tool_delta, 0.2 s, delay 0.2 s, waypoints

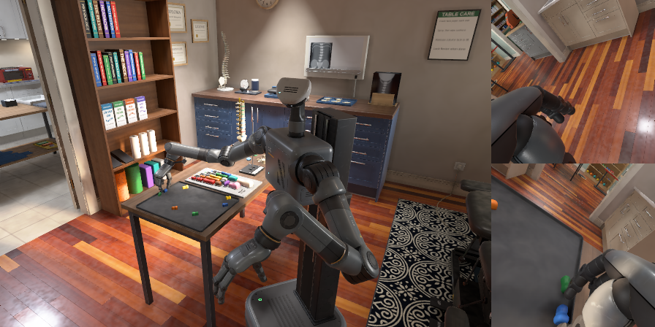R -474 803 1530, -1 100 -4, -65 -4 -76, 17, tips 17 23 123, 26 69 125, 6 44 75, -13 40 67. L -16 574 575, 0 100 0, 95 0 32, 96, tips 17 13 122, 29 -106 123, 6 -107 125, -18 -107 121. Base. Camera 833, 0 39 92, 100 1 0

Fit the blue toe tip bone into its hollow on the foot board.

R501500505t500500500i500500500m500501500r500500499 L500500500500500500500 B500500500
